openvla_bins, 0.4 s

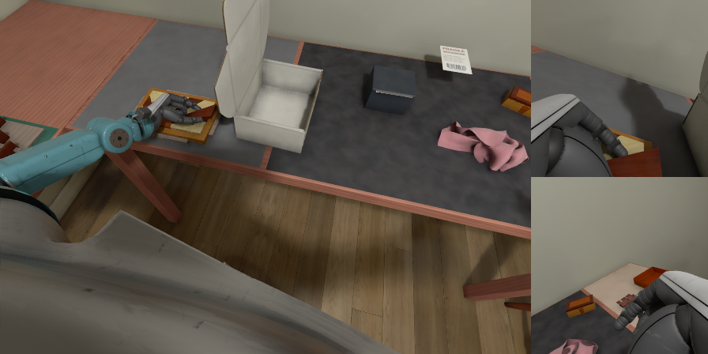R 576 25 359, -27 -39 88, 94 -28 16, 24, tips 15 19 124, 15 74 125, 6 44 74. L -183 -170 685, 83 8 55, 23 85 -47, 12, tips 16 -27 124, 15 -66 125, 7 -44 68. Base. Head 26 60. Camera 546, 0 -50 -87

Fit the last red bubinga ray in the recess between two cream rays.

128 128 128 128 128 128 64 128 128 128 128 128 128 128 128 128 117 132 127 126 126 129 0 128 128 128 128 128 128 128 128 128 128 128 128 128 128
